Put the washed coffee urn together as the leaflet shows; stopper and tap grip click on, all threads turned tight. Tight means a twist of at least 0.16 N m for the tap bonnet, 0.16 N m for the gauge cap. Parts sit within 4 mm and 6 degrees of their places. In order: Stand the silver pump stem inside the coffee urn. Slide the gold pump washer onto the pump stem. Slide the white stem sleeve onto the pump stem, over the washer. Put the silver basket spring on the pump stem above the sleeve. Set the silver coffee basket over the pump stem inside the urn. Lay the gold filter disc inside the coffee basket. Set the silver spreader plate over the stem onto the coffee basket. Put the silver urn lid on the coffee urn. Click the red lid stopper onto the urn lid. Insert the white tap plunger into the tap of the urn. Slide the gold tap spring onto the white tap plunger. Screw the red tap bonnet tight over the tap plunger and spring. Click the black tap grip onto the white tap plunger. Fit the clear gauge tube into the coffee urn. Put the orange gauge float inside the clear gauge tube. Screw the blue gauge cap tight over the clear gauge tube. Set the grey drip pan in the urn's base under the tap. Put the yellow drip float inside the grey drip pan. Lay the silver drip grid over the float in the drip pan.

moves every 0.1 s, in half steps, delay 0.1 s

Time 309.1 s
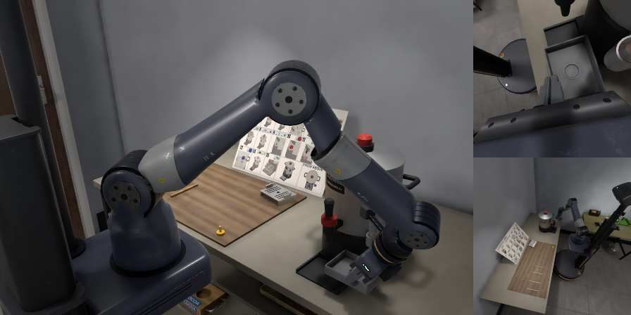C522 R553651447459582541571500571002e520541433

R447508554
R451506545
R463504534
R480502517
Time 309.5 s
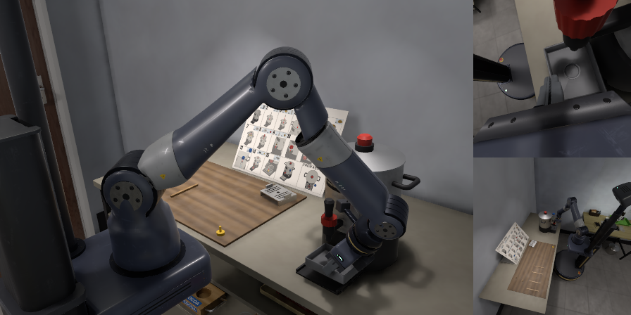C522 R542653458460582540571500571002e518536439

R493498506
hold
R498498500
hold
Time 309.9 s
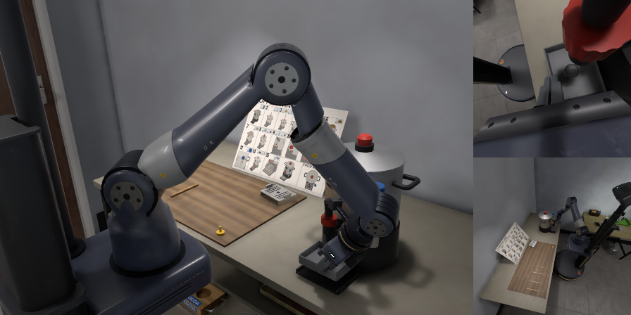C522 R539653461459582541571500571002e517535441

hold
R498500500
R499500502
hold
R498498500
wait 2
R495512497
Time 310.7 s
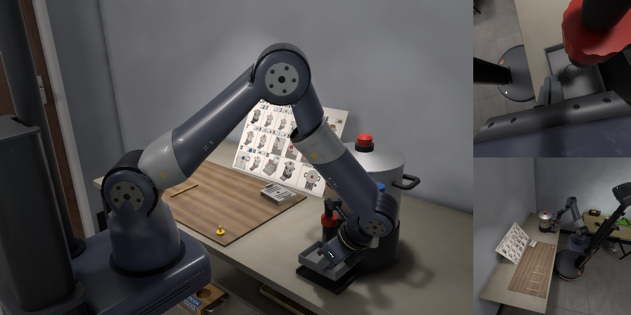C522 R539653461459582541571500571002e517535441

R492526494
R494528493
R498522499
R503516505
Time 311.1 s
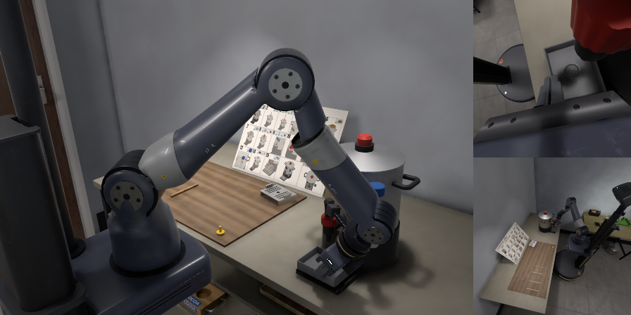C522 R538658460459582541571500571002e519538440

R506512509
R505506505
hold
hold
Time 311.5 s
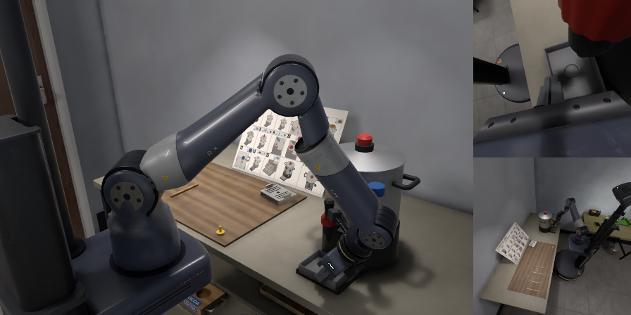C522 R540661461459582541571500571002e521540441

R498500500500500500517
hold
hold
hold
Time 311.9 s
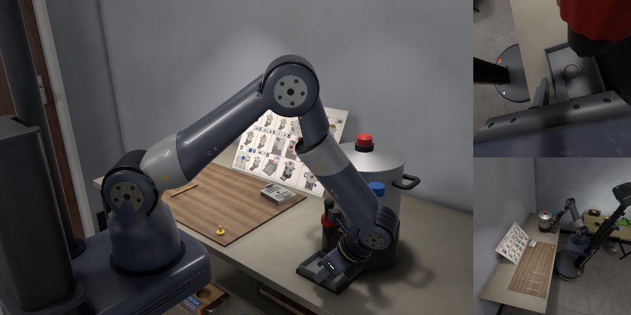C522 R540661461459582541571500571019e521540441

hold
hold
R503480495
R509464487
R524464463
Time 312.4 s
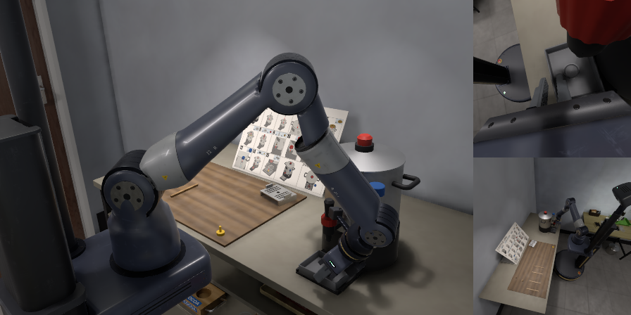C522 R540658460459582541571500571019e520539441

R529470441500500500512
R481478455502494501500
R420486485503486503500
R387490501503484503500
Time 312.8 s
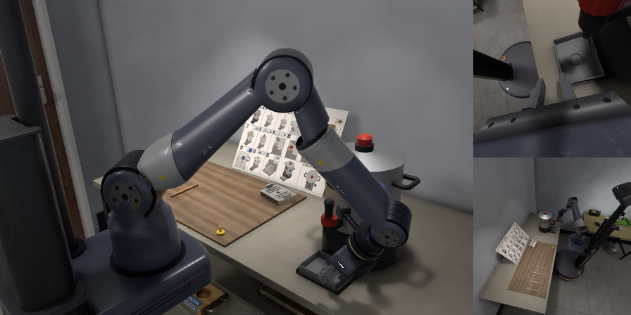C522 R536652451456581540567500574031e516534436

R385492508503484503500
R392490523503486503500
R397490540503486503500
R409490557501484506500
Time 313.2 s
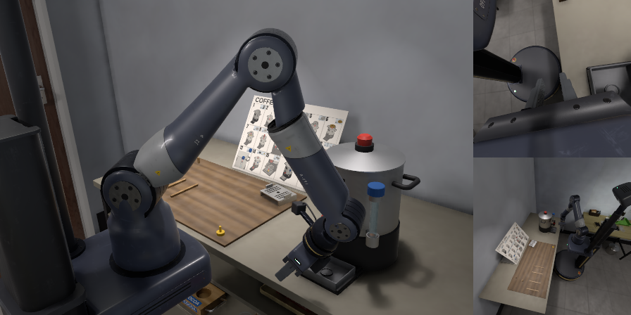C522 R512651456451579536559499581031e510526439

R421488573501482506500
R435488586503482505500
R444490592503484505500
R450490599503484505500
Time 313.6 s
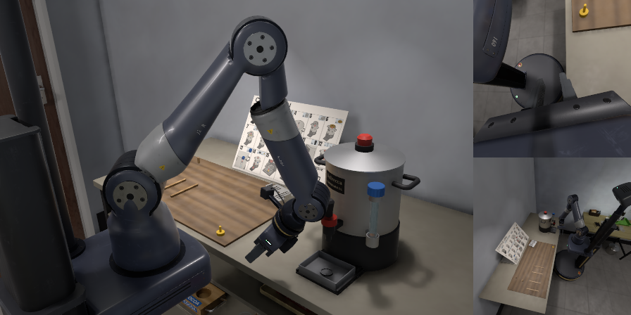C522 R499649472444577531549500587031e507523449

R454490598503486505500
R455490600503486505500
R455490600503486505500
R455490600503486505500
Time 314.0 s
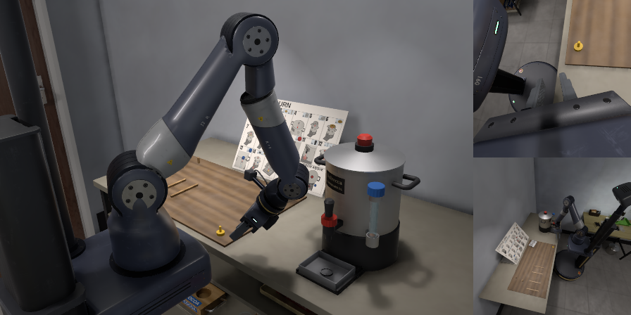C522 R487647496437574525537500593031e502522472

R455492600503488505500
R459496591503488503500
R465504577503488503500
R479520548503492503500
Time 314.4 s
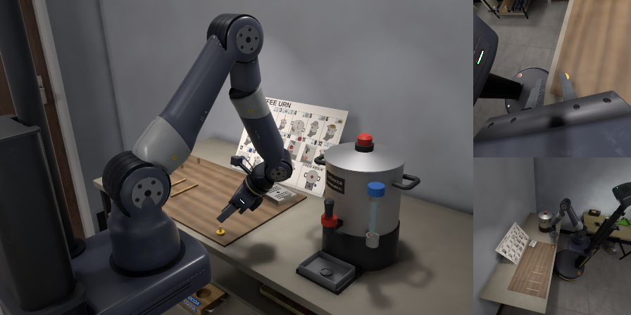C522 R478646515433572519527500596031e495524487

R492532525
R499524506
R500508500500500500500
hold
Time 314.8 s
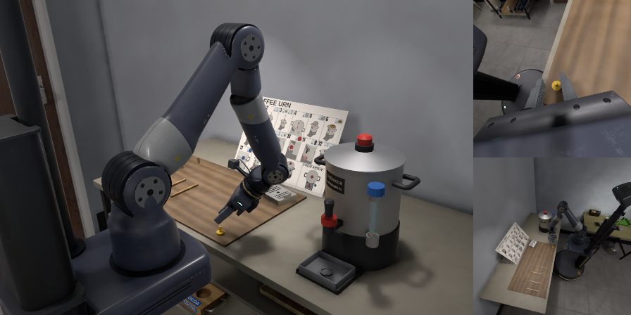C522 R477651518432571518526500597031e497529491

hold
hold
hold
R501498498
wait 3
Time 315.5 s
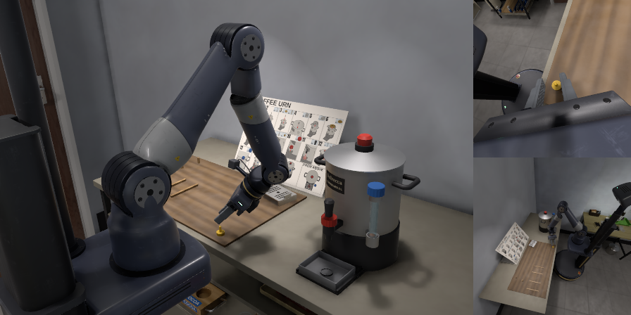C522 R477651518432571518526500597031e497529491

R500522500
R500544500
R500544500
R500532500
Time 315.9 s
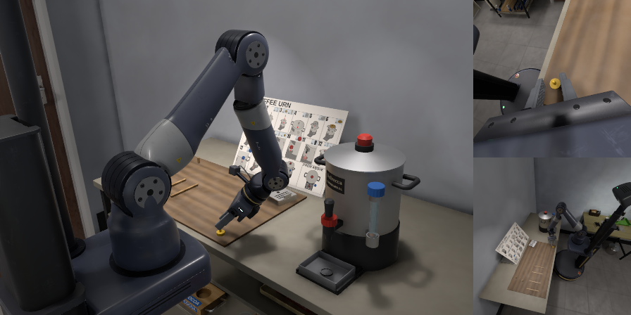C522 R477657518432571518526500597031e499533493

R500516498
hold
hold
R500500498500498500495
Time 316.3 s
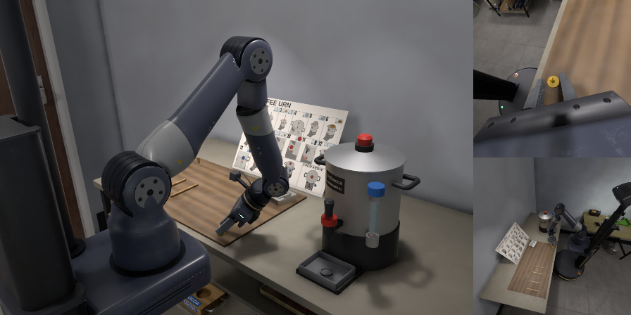C522 R477660518432571518526500597031e501536495

hold
hold
R500498498502500500495
hold
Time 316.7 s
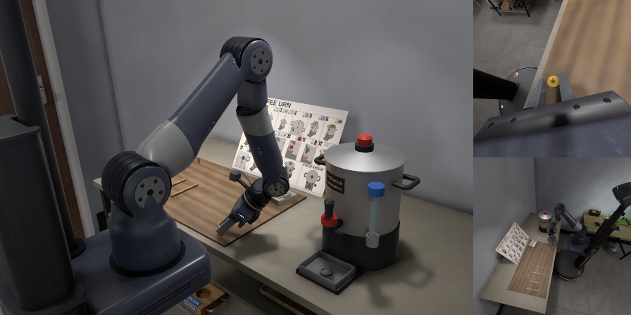C522 R477660518432571518525500597021e501537495

R500498498500500500495
hold
R500500500500500500495
hold
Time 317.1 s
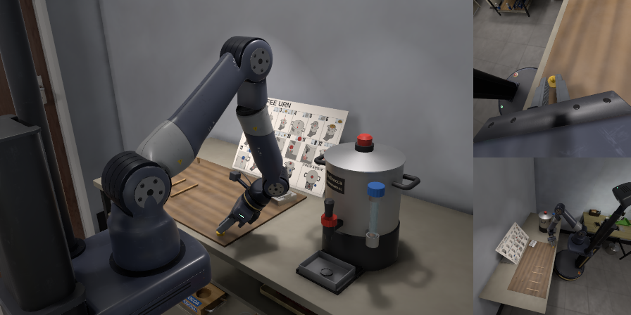C522 R477660518432571518525500597012e501537495

R500498498500500500497
hold
R500498498500500500497
hold
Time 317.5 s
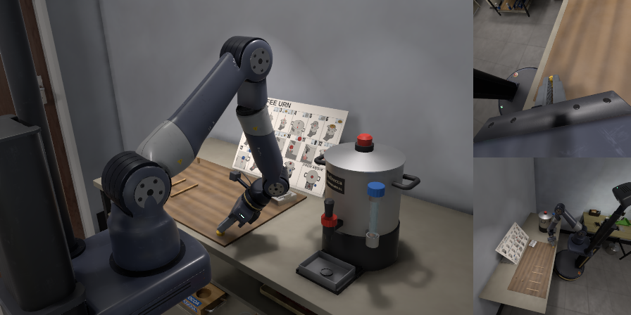C522 R477660518432571518525500597005e501537495

hold
R498500499500500500505
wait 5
R506474490500504500500
R515452478500510500500
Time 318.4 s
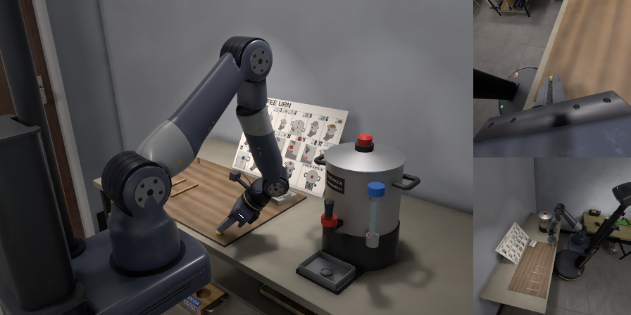C522 R477658518432571518526500597005e501535494

R531456451500522498500
R546472429500532498500
R552480419500536498500
R554482417500534498500
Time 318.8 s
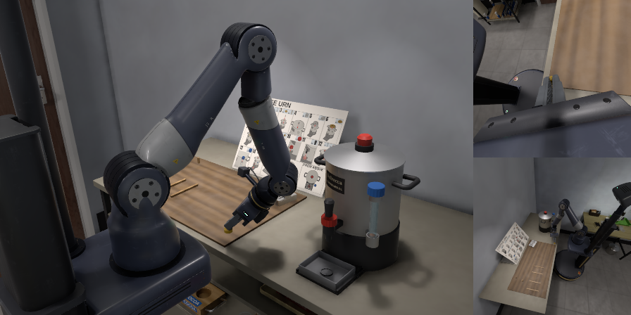C522 R487651504438572532546500589005e504527476

R554482417498534499500
R554484419498536499500
R554484417498536499500
R556484416498536499500
